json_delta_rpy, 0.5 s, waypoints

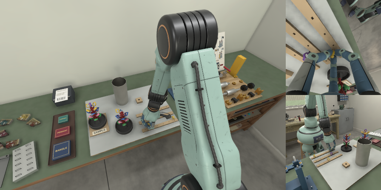R 357 -103 38, 3 15 -99, -21 97 14, 6, tips 0 -10 147, 9 6 147, -10 6 147. Base. Camera 37 164 736, 56 -40 -73, -58 -82 0

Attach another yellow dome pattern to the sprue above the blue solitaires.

{"arm": {"position": {"x": -0.7, "y": 0.4, "z": 21.2}, "grip": 0.00, "thumb": {"thumb_x": 0.0, "thumb_y": 7.1, "thumb_z": -2.2}, "index": {"index_x": -7.4, "index_y": -4.5, "index_z": -3.1}, "middle": {"middle_x": 7.7, "middle_y": -4.7, "middle_z": -2.8}}}
